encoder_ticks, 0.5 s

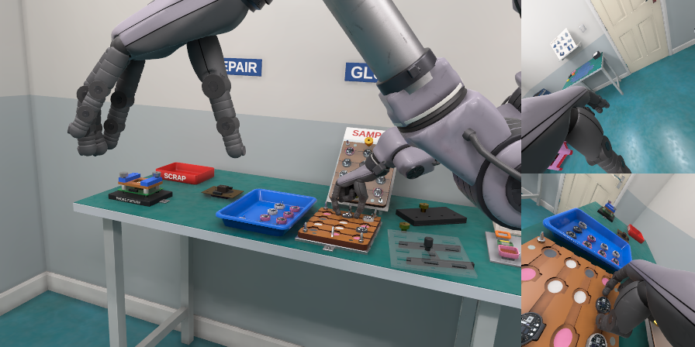R joints -33 34 102 -3 -42 59, 303 -488 34, 0 0 -100, 86 -51 0, 20, tips 15 23 124, 23 70 125, 5 45 62, -12 43 56, -28 40 51. L joints 33 -2 107 -2 -103 -1, 579 258 347, 0 0 -100, -100 0 0, 96, tips 15 12 123, 26 -105 124, 5 -106 125, -16 -106 122, -40 -102 103. Torso joints 552. Base. Camera 475 636 421, 6 -97 -25, -100 -7 4
1673,2440,3209,2014,1575,2717,20,15,23,124,23,70,125,5,45,62,-12,43,56,-28,40,51,2429,2020,3264,2020,872,2040,96,15,12,123,26,-105,124,5,-106,125,-16,-106,122,-40,-102,103,552,0,0,2048

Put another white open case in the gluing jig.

1657,2488,3268,2037,1527,2745,20,15,22,124,23,71,125,5,44,68,-12,40,63,-27,37,57,2430,2021,3263,2020,872,2040,96,15,12,123,26,-105,124,5,-106,125,-16,-106,122,-40,-102,103,552,0,0,2048
